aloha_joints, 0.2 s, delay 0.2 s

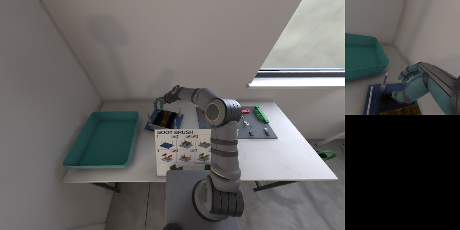R joints 5 43 30 82 24 33 -34, 550 259 178, -24 32 -92, 80 60 0, 29, tips 12 18 105, 20 60 105, 5 60 105. Torso joints 581. Base. Head 0 50. Camera 17 159 749, 64 0 -77, 0 -100 0
[0.095, 0.758, 0.521, 1.437, 0.425, 0.569, -0.596, 0.36, 0.012, 0.018, 0.105, 0.020, 0.060, 0.105, 0.005, 0.060, 0.105, 0.581, 0.000, 0.000, 0.000, 0.000, 0.871]

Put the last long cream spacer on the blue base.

[0.394, 0.644, 0.566, 1.682, 0.489, 0.497, -0.795, 0.36, 0.012, 0.019, 0.105, 0.021, 0.061, 0.105, 0.005, 0.060, 0.105, 0.581, 0.000, 0.000, 0.000, -0.001, 0.871]
